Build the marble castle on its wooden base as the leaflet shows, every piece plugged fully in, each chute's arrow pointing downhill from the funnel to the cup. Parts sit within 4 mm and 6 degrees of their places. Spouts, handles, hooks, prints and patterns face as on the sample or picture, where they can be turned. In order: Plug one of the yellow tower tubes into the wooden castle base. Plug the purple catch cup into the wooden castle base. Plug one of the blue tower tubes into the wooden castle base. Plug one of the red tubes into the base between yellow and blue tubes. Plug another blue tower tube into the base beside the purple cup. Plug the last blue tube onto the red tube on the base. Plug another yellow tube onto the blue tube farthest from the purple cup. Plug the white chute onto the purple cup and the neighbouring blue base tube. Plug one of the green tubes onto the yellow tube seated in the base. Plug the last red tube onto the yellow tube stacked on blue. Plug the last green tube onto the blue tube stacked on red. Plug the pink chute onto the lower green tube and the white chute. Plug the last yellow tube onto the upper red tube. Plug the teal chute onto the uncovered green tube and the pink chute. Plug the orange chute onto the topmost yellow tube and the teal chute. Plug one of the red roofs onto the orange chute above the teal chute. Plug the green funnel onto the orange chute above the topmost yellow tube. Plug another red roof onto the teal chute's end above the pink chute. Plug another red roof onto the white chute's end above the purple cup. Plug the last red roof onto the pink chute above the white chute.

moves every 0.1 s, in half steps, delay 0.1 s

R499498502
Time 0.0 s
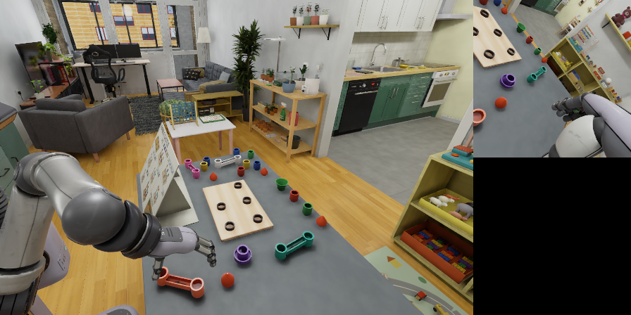C530 R470593317500600500590500544081t513490603i518589604m503590605r489590602e393563349

hold
Ri501500500r500491501
Rm501500500r500464495
Ri502500500m502500500r502446473
Rr502457456
Rr502480461
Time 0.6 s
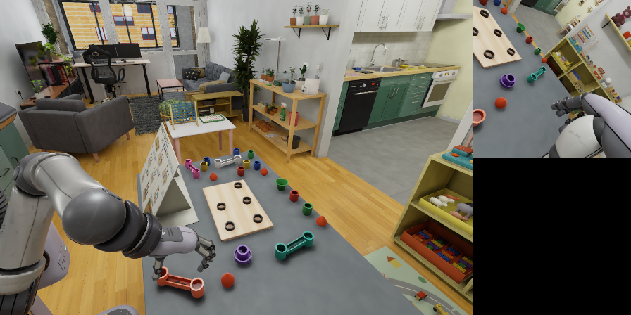C530 R470593317500600500590500544081t513490603i519589604m504590605r489553596e393563348

Rr501497479
hold
Rr500500497
R497494501
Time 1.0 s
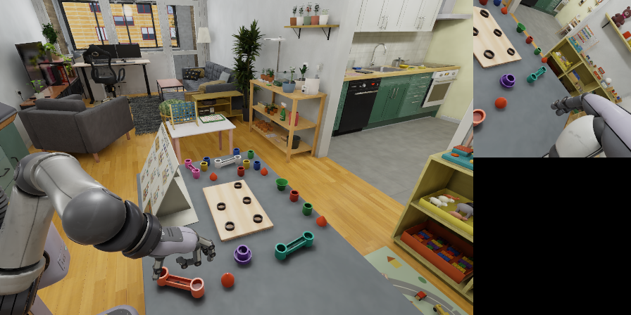C530 R470593317500600500590500544081t513489603i520589604m505590605r492533557e393563348

R497484501e500486500
R497470501e499470502
R497452501e500454500
R497438501e501446498
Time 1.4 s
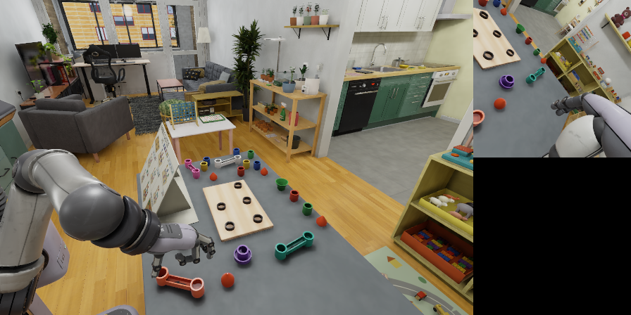C530 R470589316500600500590500544081t513489603i520589604m505590605r491533556e393559348

R499432502e499444497
R499434502e499444497
R499440502e500444500
R497444501e499444502
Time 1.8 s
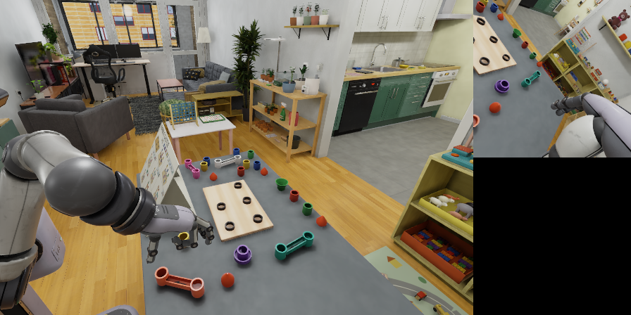C530 R470580316500600500590500544081t513489603i520589604m505590605r491533556e393552348

R497442501e500444500
R497446501e499446502
R499444502e500446500
R499446502e500446500
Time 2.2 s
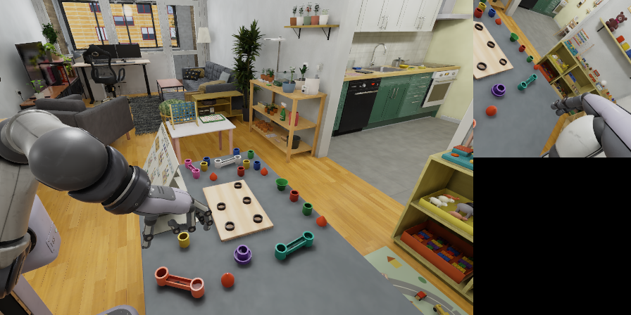C530 R470571316500600500590500544081t513489603i520589604m505590605r491533556e393543348

R499446502e500446500
R497446503e499446502
R497452501e499446502
R497462503e499452504
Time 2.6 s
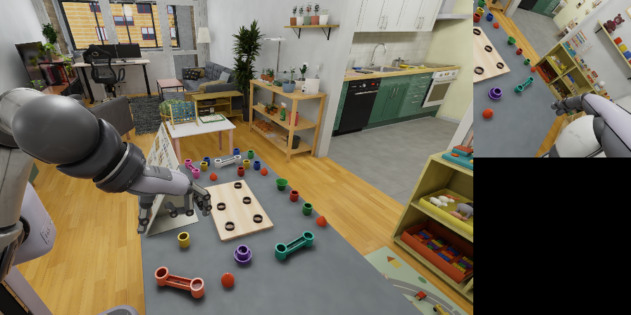C530 R470562316500600500590500544081t513489603i520589604m505590605r491533556e393534348

hold
hold
hold
hold
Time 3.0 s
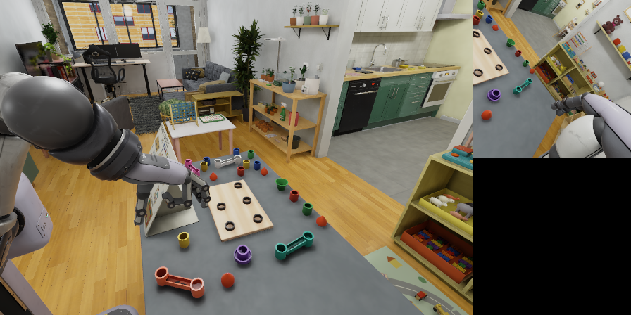C530 R470559317500600500590500544081t513489603i520589604m505590605r491533556e393528349

hold
R501498504
R503502509503496499500
R511508518506492500500
R517516531511488499500
R522522541515484499500
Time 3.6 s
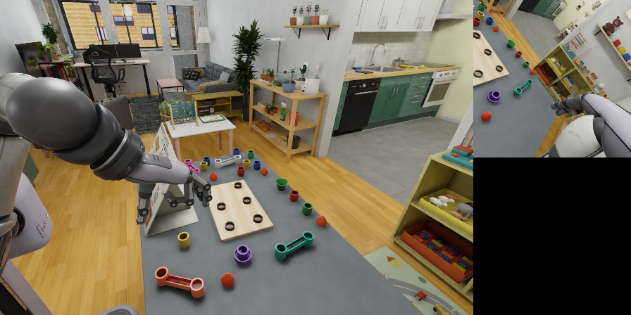C530 R471560318500600502589499547081t513489603i520589604m505590605r491533556e394528348

R528528556520482498500e511498487
R530532567524478498500e512498483
R531532582528474497500e515498482
R531532595535470495500e517500480
